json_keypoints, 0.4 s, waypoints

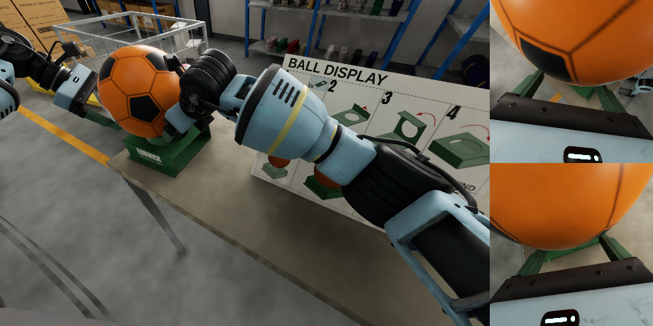R 602 205 921, 43 53 -73, 86 -48 16, 98. L 636 387 926, 23 -64 -73, -97 -16 -17, 98. Base. Camera 225 9 1204, 67 7 -74, 11 -99 0
{"right": {"points": [550.3, 142.1, 1009.4, 550.6, 234.0, 912.1, 652.8, 176.9, 930.6]}, "left": {"points": [607.9, 464.5, 1013.0, 578.0, 377.7, 915.7, 693.2, 396.7, 935.3]}, "base": [0.0, 0.0, 0.000]}

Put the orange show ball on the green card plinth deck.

{"right": {"points": [550.5, 141.5, 997.5, 549.9, 233.5, 900.4, 652.7, 178.8, 919.8]}, "left": {"points": [608.0, 462.1, 1002.6, 578.6, 374.4, 905.9, 693.5, 394.4, 925.1]}, "base": [0.1, -0.1, 0.000]}
